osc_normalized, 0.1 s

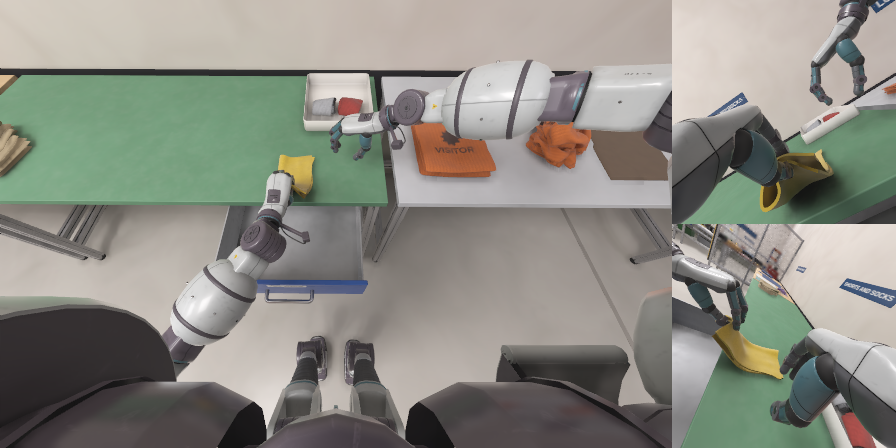R 673 -35 946, 9 22 -97, 34 91 24, 50, tips 22 23 153, 30 93 154, 6 94 154. L 560 153 906, 67 -1 -74, -74 0 -67, 0, tips 22 -45 155, 29 -66 155, 6 -64 156. Base. Head 0 63. Camera 110 0 1514, 45 0 -89, 0 -100 0

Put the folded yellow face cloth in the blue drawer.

[-0.053, -0.065, 0.001, 0.022, -0.015, -0.043, 0.16, 0.000, 0.000, 0.000, 0.000, 0.000, 0.000, 0.000, 0.000, 0.000, -0.005, -0.002, 0.043, 0.006, 0.039, 0.000, 1.00, 0.000, 0.000, 0.000, 0.000, 0.000, 0.000, 0.000, 0.000, 0.000, 0.000, 0.000, 0.000, 0.000, 0.000]
